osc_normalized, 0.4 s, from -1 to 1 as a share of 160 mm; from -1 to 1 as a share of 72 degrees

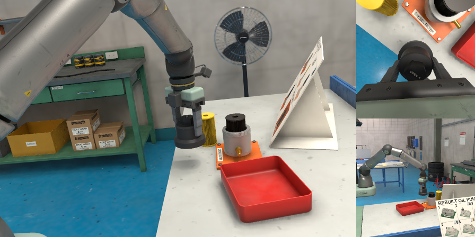R 577 -291 966, -1 0 -100, -68 -74 0, 70. Base. Camera -326 -389 1315, 94 13 -33, 9 -99 -13

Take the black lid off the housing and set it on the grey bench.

[0.002, -0.002, -0.391, 0.000, 0.001, -0.033, -0.10, 0.000, 0.000, 0.000]
